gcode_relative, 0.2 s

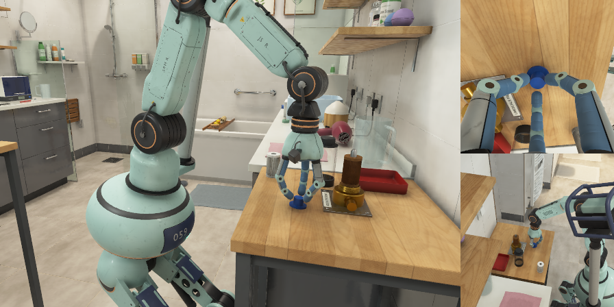R 384 5 34, 0 1 -100, -91 42 0, 26, tips 0 -21 146, 18 11 146, -18 10 146. Base. Camera 564 -656 319, -47 84 -28, 87 49 2

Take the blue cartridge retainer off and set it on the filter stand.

G91 G1 X0.0 Y0.0 Z34.2 A0.0 B0.5 C0.5 S56.2
M100 (thumb) 0.0 -7.7 -0.2
M100 (index) 5.4 3.4 -0.3
M100 (middle) -6.3 4.1 -0.3
